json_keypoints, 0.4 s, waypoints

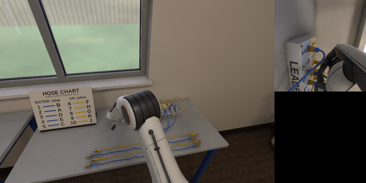R 781 26 79, 27 -78 -57, 95 30 5, 0, tips 24 57 154, 27 75 156, 9 62 91, -14 58 82, -30 59 74. Base. Camera 27 141 775, 82 -15 -55, -18 -98 0
{"arm": {"points": [748.1, 119.2, 147.2, 771.2, 23.1, 78.5, 790.3, 29.1, 79.4], "thumb": [23.9, 56.8, 154.1], "index": [26.7, 75.1, 156.0], "middle": [9.3, 62.1, 91.3], "ring": [-13.9, 58.3, 81.6], "little": [-30.5, 58.8, 73.7]}, "base": [0.0, 0.0, 0.000]}

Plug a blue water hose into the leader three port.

{"arm": {"points": [746.8, 118.6, 138.2, 769.1, 21.7, 70.3, 788.2, 27.7, 70.9], "thumb": [27.5, 77.1, 142.7], "index": [30.5, 55.1, 144.2], "middle": [9.3, 64.1, 89.3], "ring": [-14.9, 60.3, 79.6], "little": [-30.2, 59.1, 72.7]}, "base": [0.0, 0.1, 0.000]}
